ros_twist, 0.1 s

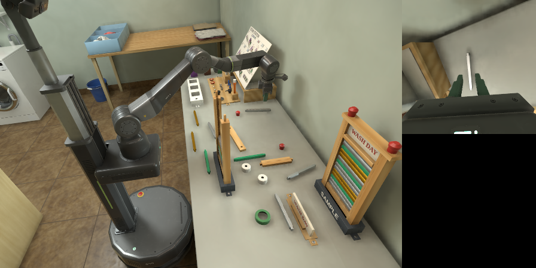R 798 221 115, 5 25 -97, -20 -95 -26, 28. Base. Camera 361 -923 814, 3 79 -62, 99 -11 -9

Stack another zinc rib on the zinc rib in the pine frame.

twist: {linear: {x: 0.000, y: 0.036, z: -0.180}, angular: {x: 0.00, y: 0.00, z: 0.00}}
gripper: {position: 0.028}
cmd_vel: {linear: {x: 0.000, y: 0.000}, angular: {z: 0.00}}
